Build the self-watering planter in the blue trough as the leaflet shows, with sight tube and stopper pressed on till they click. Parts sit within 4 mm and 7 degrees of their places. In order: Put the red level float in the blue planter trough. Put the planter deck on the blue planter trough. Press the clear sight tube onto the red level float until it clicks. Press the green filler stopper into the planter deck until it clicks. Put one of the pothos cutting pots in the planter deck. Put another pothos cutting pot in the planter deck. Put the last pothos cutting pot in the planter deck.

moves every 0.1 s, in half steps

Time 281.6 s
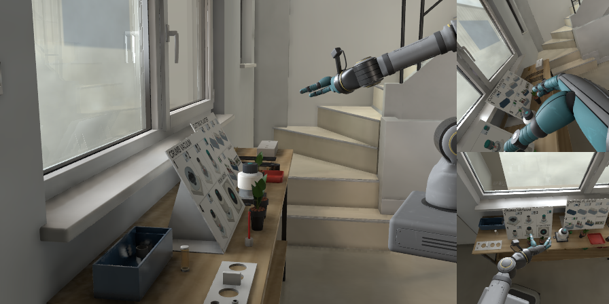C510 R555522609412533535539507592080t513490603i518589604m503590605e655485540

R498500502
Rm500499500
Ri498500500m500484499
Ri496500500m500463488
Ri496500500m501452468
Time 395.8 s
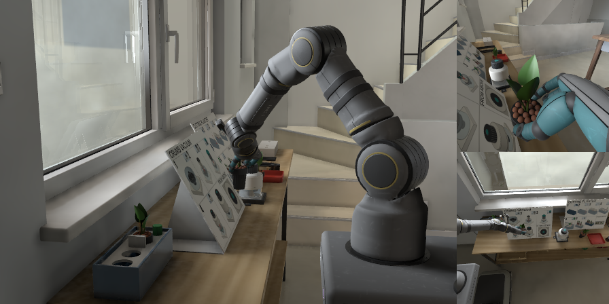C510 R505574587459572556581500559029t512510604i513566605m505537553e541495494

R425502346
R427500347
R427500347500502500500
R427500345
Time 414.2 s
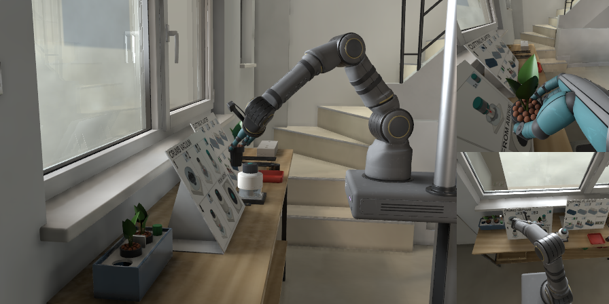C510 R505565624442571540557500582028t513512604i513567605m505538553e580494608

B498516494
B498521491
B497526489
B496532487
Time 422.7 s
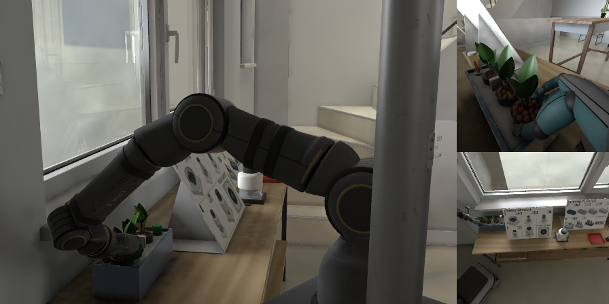C510 R443603497476571566594500535032t513509605i513570605m505538553e491525440

Ri500505500m500499505
Ri500503500m500499506
Rt500499500m500499506
R504494498m500500505
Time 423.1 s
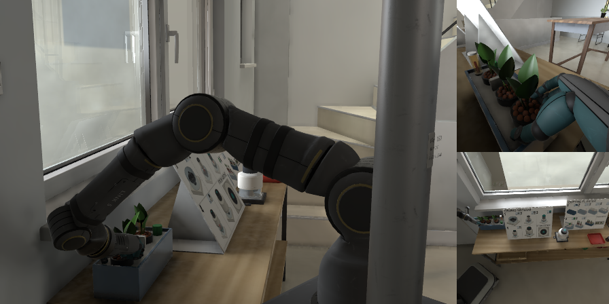C510 R443603497476571566594500535038t513504605i513574606m505536559e491525440

R508470483
R515442466
R528422442500498500500
R541412432500496500500
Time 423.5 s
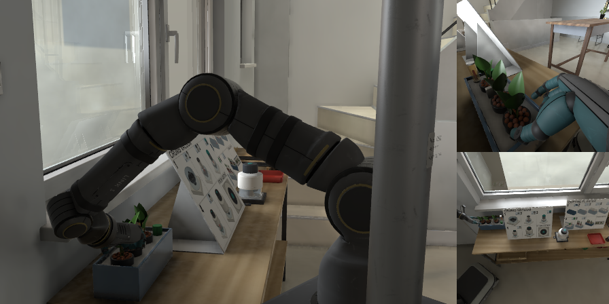C510 R445594491475571566593500536038t513505605i513574606m505536562e493517438

R560410436503488501500
R579408452506480504500
R594410469509474505500
R601412481509470505500
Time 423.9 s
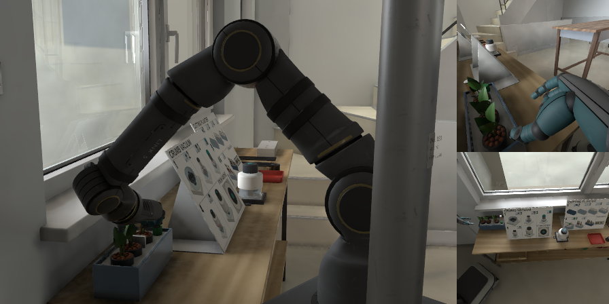C510 R457579483465568565589501546038t513505605i513574606m505536562e506499431

R596420488509472505500
R586430490508476503500
R559454494505484502500
hold
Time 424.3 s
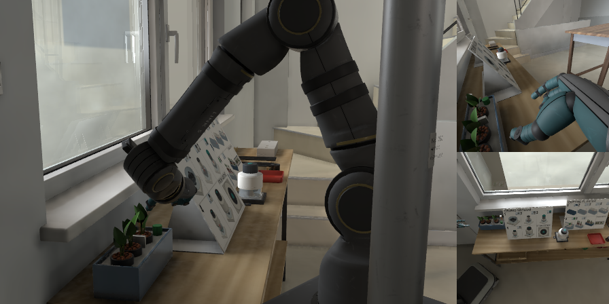C510 R469569481456564563582501557038t513505605i513574606m505536562e524486424

hold
hold
hold
hold
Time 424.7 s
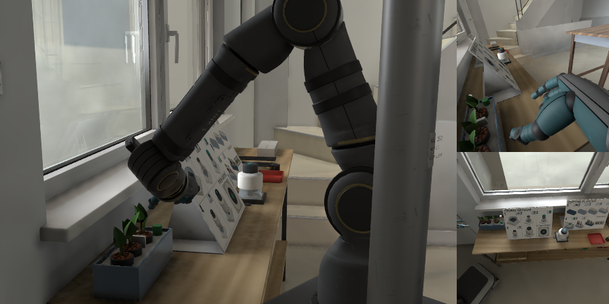C510 R470568481455564562581500558038t513505605i513574606m505536562e526486423

hold
hold
hold
hold
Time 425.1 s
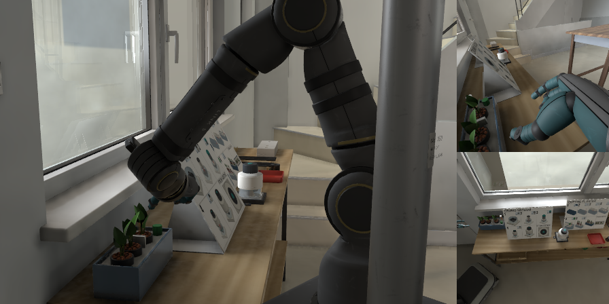C510 R470568481455564562581500558038t513505605i513574606m505536562e526486423

done
